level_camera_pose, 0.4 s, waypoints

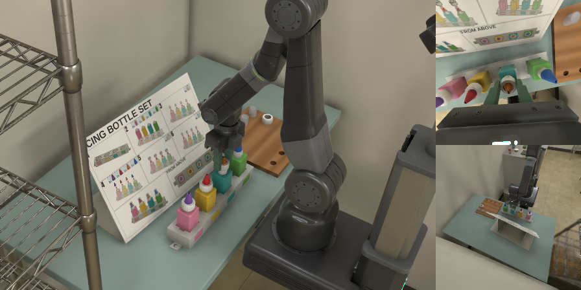R 82 1107 1209, 0 100 0, 66 0 75, 34. Base. Camera 1242, 4 65 76, 100 -6 0
R520777552500600500566500575034 B500500500

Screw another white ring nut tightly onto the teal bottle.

R521778552500600500566500575000
